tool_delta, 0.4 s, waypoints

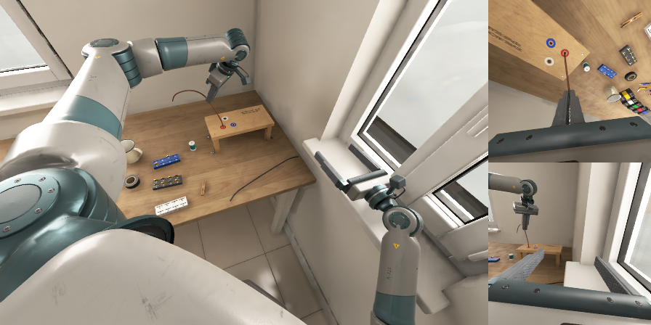R 302 491 430, -34 7 94, 94 8 33, 128. L -141 478 710, -45 87 21, -43 0 -91, 4. Camera 1490, 0 79 62, 100 0 0

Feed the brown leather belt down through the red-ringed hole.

R500500500500500500500 L501501500501501500498
